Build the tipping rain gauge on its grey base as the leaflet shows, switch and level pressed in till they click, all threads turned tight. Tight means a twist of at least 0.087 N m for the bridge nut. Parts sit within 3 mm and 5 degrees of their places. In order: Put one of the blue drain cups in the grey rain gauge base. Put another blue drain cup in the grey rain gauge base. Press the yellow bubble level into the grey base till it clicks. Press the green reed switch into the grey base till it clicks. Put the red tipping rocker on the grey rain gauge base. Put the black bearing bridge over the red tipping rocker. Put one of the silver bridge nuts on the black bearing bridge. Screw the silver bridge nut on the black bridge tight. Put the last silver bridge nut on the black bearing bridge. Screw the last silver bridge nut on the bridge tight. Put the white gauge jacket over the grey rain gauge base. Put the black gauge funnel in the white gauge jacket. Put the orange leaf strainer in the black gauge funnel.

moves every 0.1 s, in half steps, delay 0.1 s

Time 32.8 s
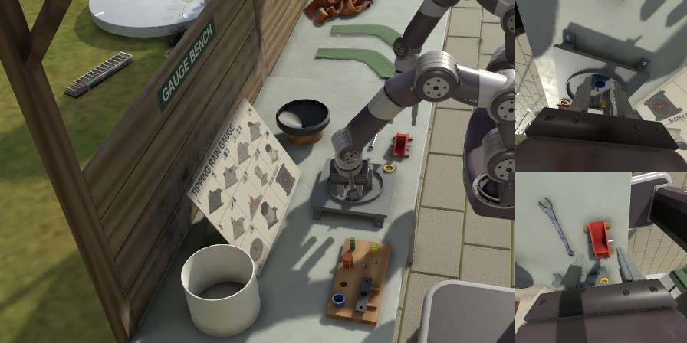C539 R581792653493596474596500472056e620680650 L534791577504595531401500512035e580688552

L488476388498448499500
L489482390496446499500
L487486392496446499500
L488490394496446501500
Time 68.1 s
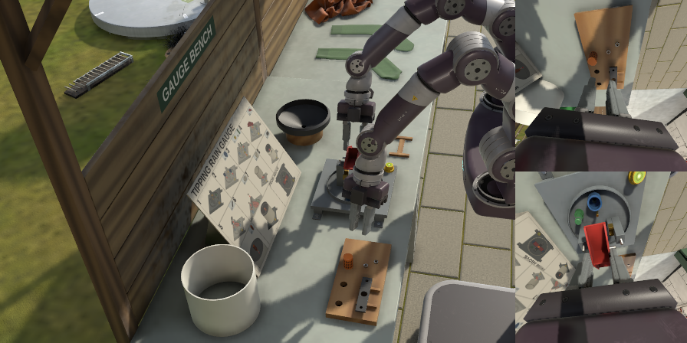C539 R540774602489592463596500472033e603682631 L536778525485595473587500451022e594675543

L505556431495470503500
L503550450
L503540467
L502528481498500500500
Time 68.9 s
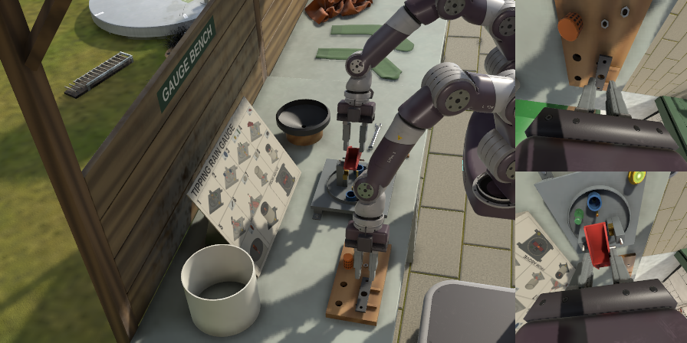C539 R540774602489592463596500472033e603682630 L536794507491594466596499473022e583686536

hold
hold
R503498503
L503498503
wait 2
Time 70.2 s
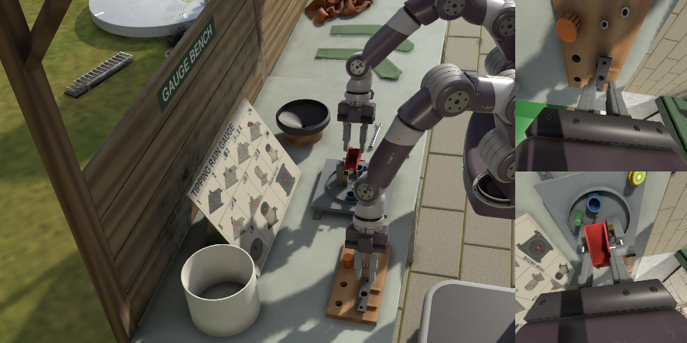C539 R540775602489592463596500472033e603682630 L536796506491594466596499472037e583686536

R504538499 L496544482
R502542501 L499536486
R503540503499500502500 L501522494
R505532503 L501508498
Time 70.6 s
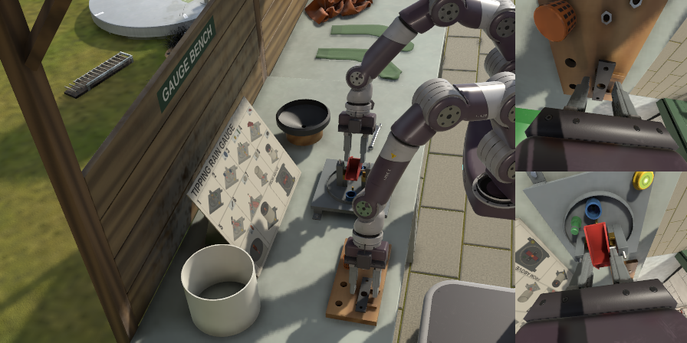C539 R540783602489592463596500472033e600686630 L535804503491594467596500472042e578693533

R505524503
R504520501
R502516500
hold
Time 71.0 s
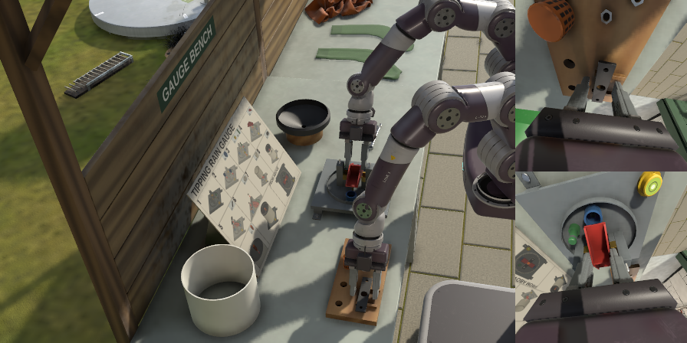C539 R541790602488592462596501472033e598689630 L535806502490594467596500472042e578694532

R502500501
hold
hold
R502500501502498500510 L502498501500500500470
R502500501502498500506
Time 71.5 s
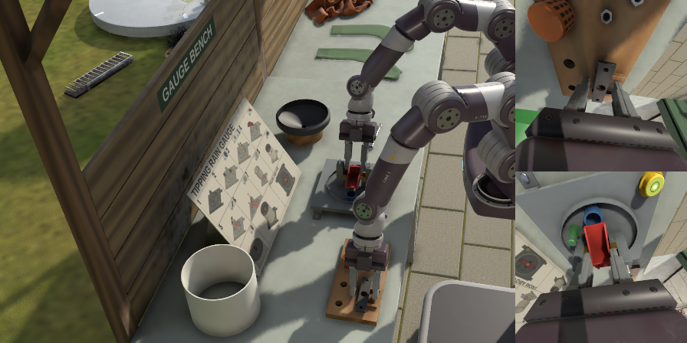C539 R541790602488592462596500472035e597690630 L535806502490594467596500472041e578694532

R502500501500500500500
hold
R503490503 L502488501
R504478509 L501474504500502500500
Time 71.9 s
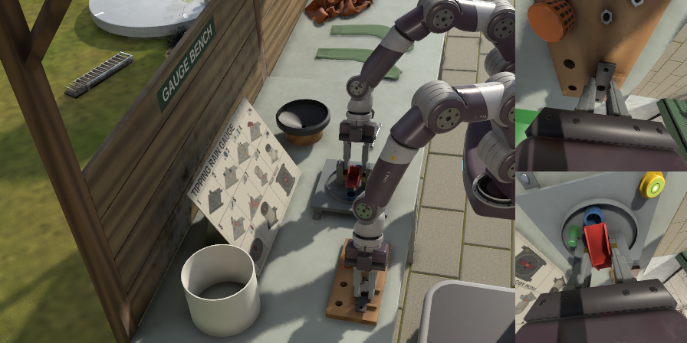C539 R541790602489592462596500472039e597690630 L535806502491594467596500472023e578694532

R505464519500504500500 L503456520500510500500
R505452530500510500500 L503440547500524500500
R500450551500522500500 L505432575500538500500
R489456578502538500500 L506436597500548500500
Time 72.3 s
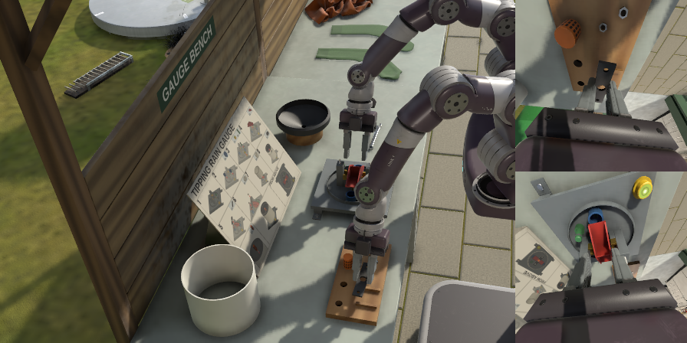C539 R541782607487592463594500467039e601686632 L535795509486594468592500461023e583687536

R483464594502550500500 L505444610500554500500
R479474595502556500500 L505452612500556500500
R479482593501556498500 L505460610501558498500
R480486589501558498500 L504464606501560498500
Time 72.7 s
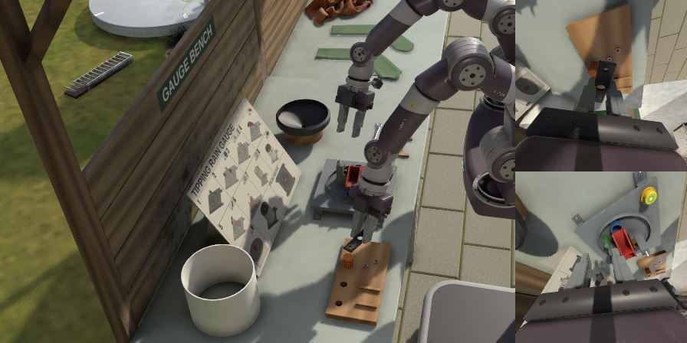C539 R537776626475592471576500435039e606680638 L536784532474593475570500428023e594677545

R479490587504558499500 L504466606502560500500
R479492585504558499500 L506470607502560500500
R481492585501558498500 L509472611502560500500
R481496585501558498500 L508474613502560500500
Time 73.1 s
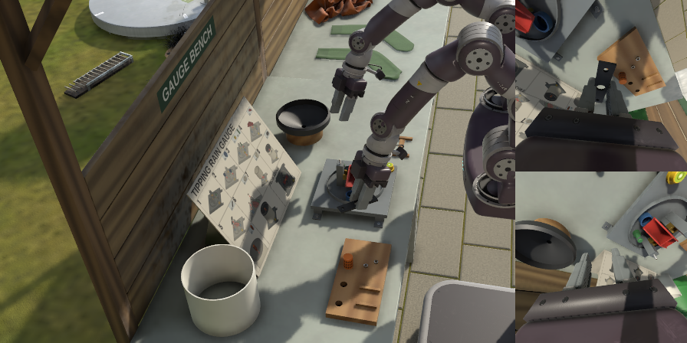C539 R532773645467593484542499409039e607679643 L537777555467594488532499405023e601672550

R479498587502558500500 L507478619502558500500
R479500587502558500500 L509480625502556500500
R478502591501558498500 L510486623502552500500
R475506596501558498500 L511494617502544500500
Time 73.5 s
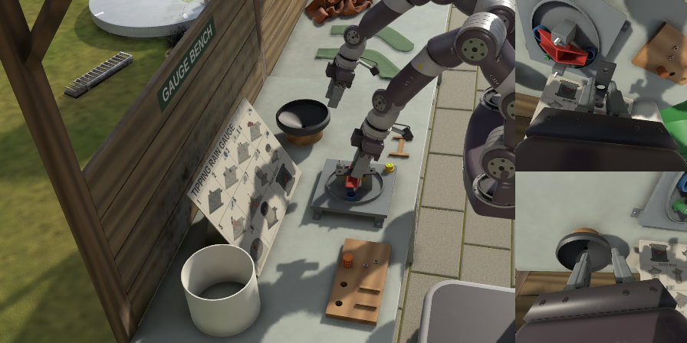C539 R528773664465594499500499400039e604680648 L538772581465594502491499400023e602669555

R475512596502554500500 L508508599502532500500
R475516594502548500500 L507524574502516500500
R474524584502536500500 L505530546
R478530563502520500500 L505528519
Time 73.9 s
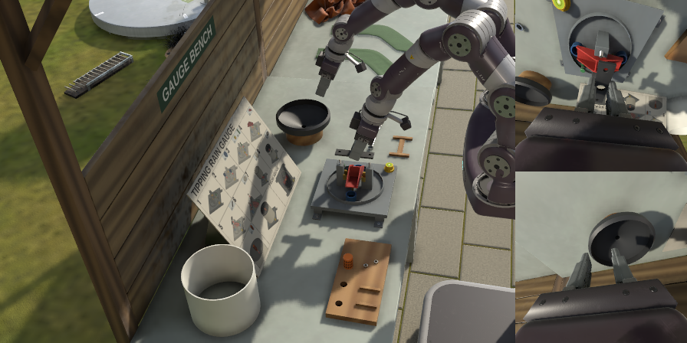C539 R522776685468594512464499407039e598686655 L540775600466594508473499404023e599672563

R482530539502508500500 L503518503
R490524517 L503506497
R495516503
R500506498500500502500
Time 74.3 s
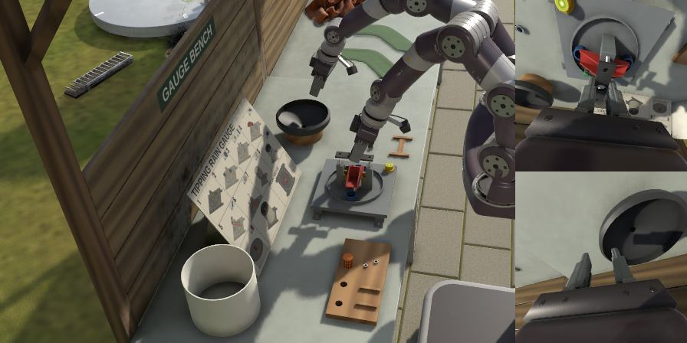C539 R519782692470594514458500409039e592694660 L540779601466594509473499404023e597674566

hold
hold
hold
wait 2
R499498496 L500500498
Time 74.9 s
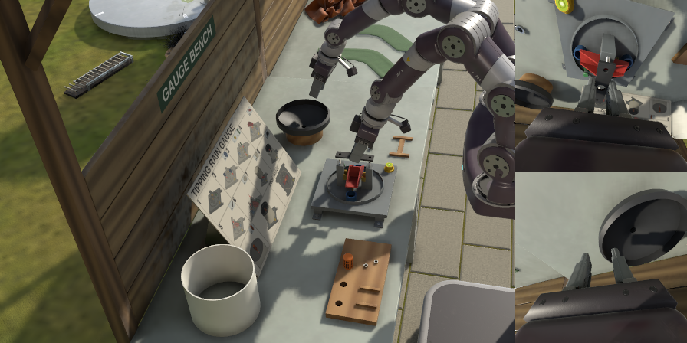C539 R519783692469594514458500409039e592694660 L540779601466594509473499404023e597674566

L499500496
hold
hold
hold
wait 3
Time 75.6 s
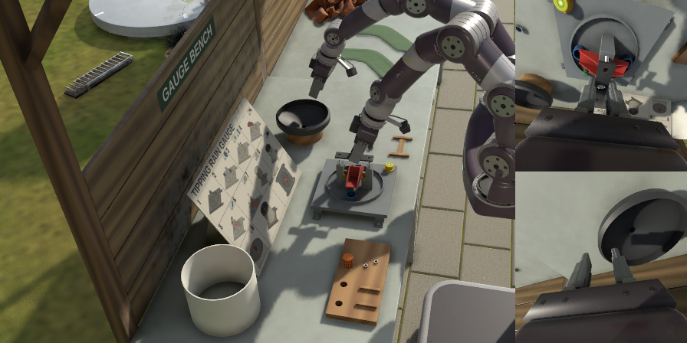C539 R518783692469594514458500409039e592694660 L540779601466594509473499404023e596674566

L502506500
L501512498
L501514498
L501514498
L504516499
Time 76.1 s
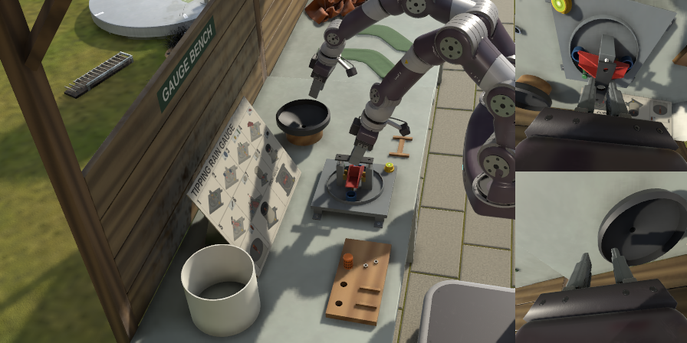C539 R518783692469594514458500409039e592694660 L540781601466594509473499404023e595675566

L502516500502500500500
L502514500
L501510498
L501506498
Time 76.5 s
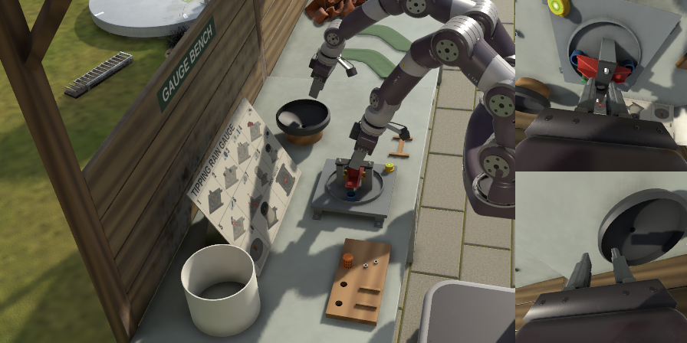C539 R518783692469594514458500409039e592694660 L540785601467594509473500404023e594677568

hold
hold
L501500498500500500510
L501500498500500500508
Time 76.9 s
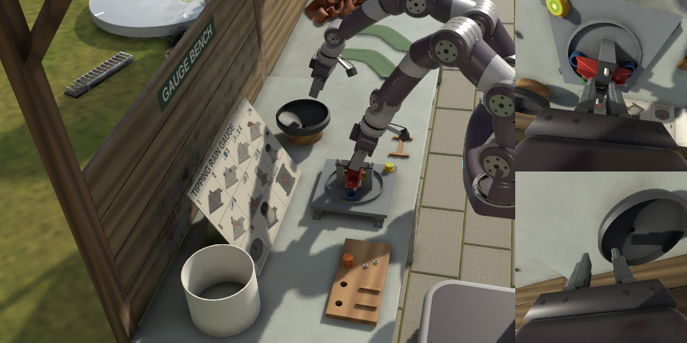C539 R518783692469594514458500409039e592694660 L540785601467594509473500404023e593677568

hold
hold
L504496499
L508486498
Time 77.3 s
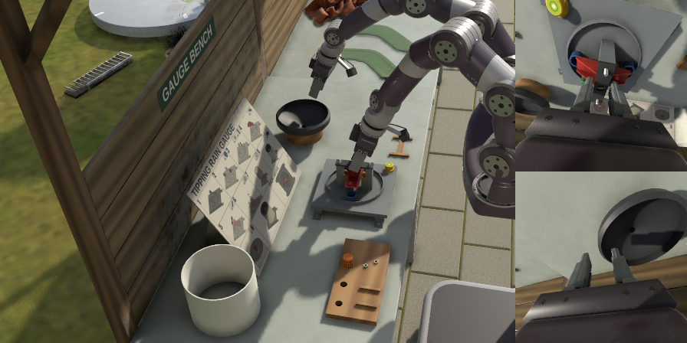C539 R518783692469594514458500409039e592694660 L540786601467594509473500404031e593678568

L510474491
L514466470500494498500
L516468445499488494500
L515478414497480488500
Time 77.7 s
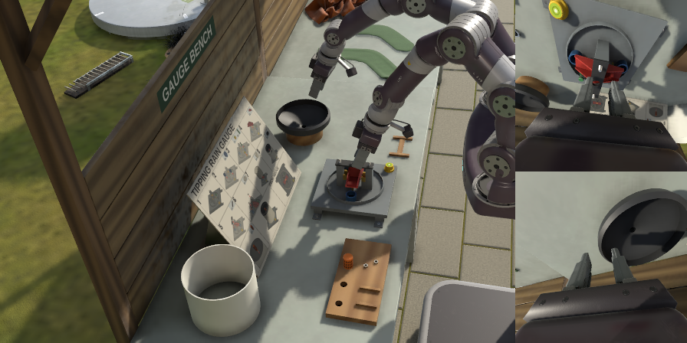C539 R518783692469594514458500409039e592694660 L542780597467594508475500403031e597674565

L512490391496474484500
L509502379496470482500
L509508379497468480500
L509512379497466480500
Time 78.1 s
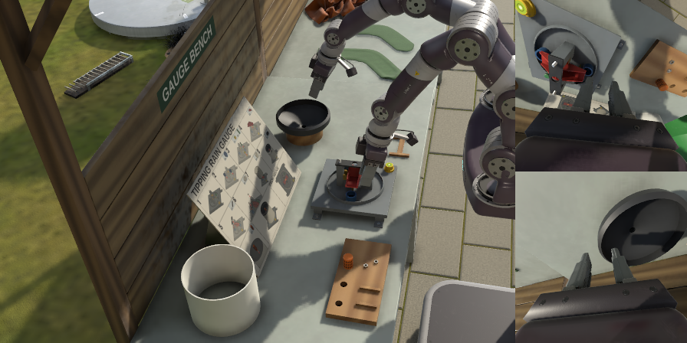C539 R518783692469594514458500409039e592694660 L544779577476597503491501400031e598670556

L509518381499464480500
L508524383499466480500
L506528386500470482500
L504532394501474485500
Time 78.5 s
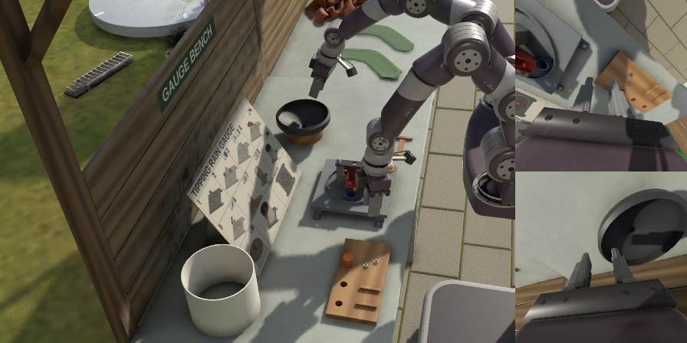C539 R518783692469594514458500409039e592694660 L545783549493600500518501402031e593670548

L505536406501478487500
L504538429498486492500
L503538452498494499500
L502530475498498500500
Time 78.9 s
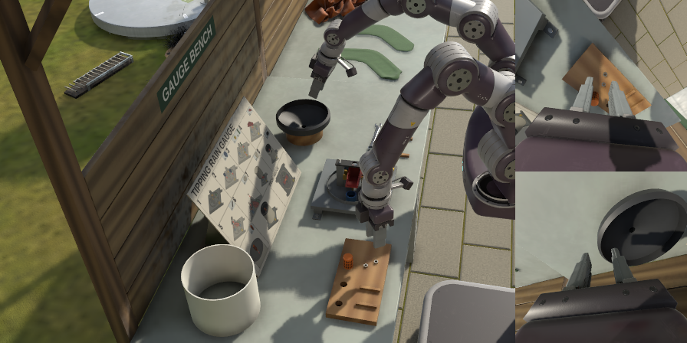C539 R518783692469594514458500409039e592694660 L545791531500600501531501405031e584675539

L502522489
L501510498
hold
hold
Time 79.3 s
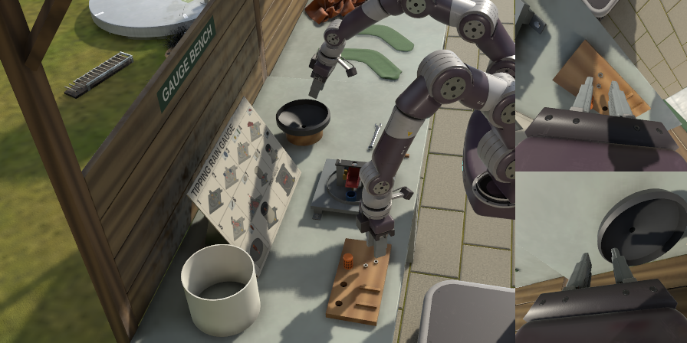C539 R518783692469594514458500409039e592694660 L545795529500600500532500405031e581678536

hold
hold
L502500501
hold
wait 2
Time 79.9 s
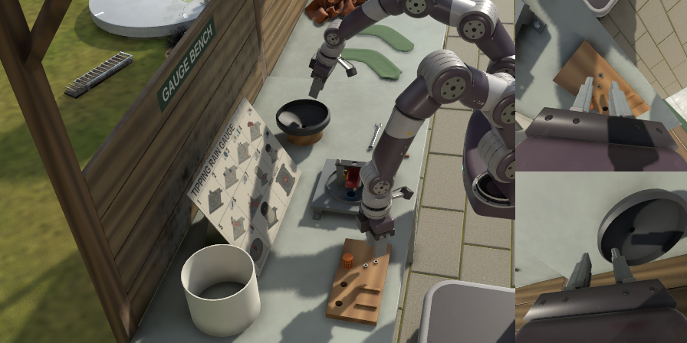C539 R518783692469594514458500409039e592694660 L545796529500600500532500405031e581678536

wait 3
L502506501500504500489
L502518501500508500500
L502530501500512500500
L502538501500516500500
L502536500500512500500
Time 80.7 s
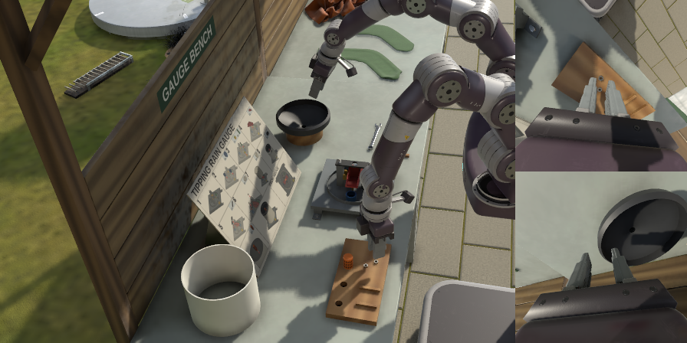C539 R518783692469594514458500409039e592694660 L546800530500600500526500404020e578681536

L502528500500506502500
L502520500
L502514500
L502506500500500500500
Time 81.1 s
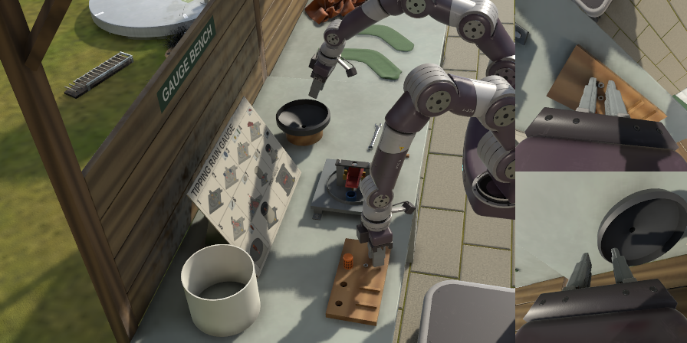C539 R518783692469594514458500409039e592694660 L546806530500600500521500402020e574685535

hold
hold
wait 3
L502490501
L502482501500498500500
